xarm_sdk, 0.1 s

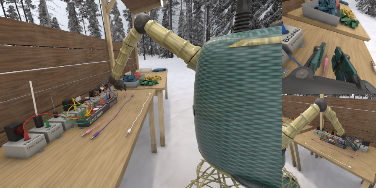R 793 -633 87, 5 -85 -52, -100 -6 -1, 30. Base. Camera 251 591 368, 28 -92 -26, -96 -26 -9
arm.set_servo_cartesian([792.9, -633.0, 86.7, -178.9, -58.8, -87.6])
arm.set_gripper_position(225)
base.move(0.0, 0.0, 0.0)

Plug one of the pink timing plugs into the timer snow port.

arm.set_servo_cartesian([794.0, -632.0, 71.2, -179.5, -61.7, -86.5])
